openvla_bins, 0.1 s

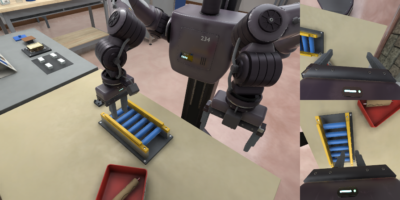R -102 39 585, -1 75 66, -68 48 -55, 32. L 203 96 475, -1 75 66, 81 39 -43, 110. Base. Camera 570, 1 -75 -66

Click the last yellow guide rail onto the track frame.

128 122 123 128 128 128 74 128 128 128 128 128 128 255 128 128 128
